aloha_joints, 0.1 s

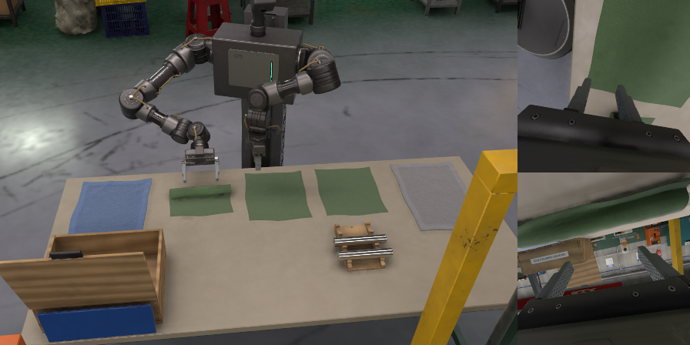R joints 71 33 -105 116 27 -63 -111, 622 -85 79, 90 31 -31, -32 95 0, 108. L joints 111 12 -114 107 -66 14 112, 485 99 78, 0 0 -100, 95 32 0, 42. Torso joints 638. Base. Camera 1967 414 1259, -76 -16 -63, -22 98 1
[1.943, 0.216, -1.994, 1.872, -1.143, 0.247, 1.958, 0.38, 1.235, 0.579, -1.838, 2.016, 0.479, -1.098, -1.938, 0.98, 0.638, 0.000, 0.000, 0.000]

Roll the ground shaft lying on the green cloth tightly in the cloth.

[1.943, 0.216, -1.994, 1.873, -1.143, 0.247, 1.959, 0.38, 1.205, 0.564, -1.874, 1.981, 0.572, -1.067, -1.999, 0.98, 0.638, 0.000, 0.000, 0.000]
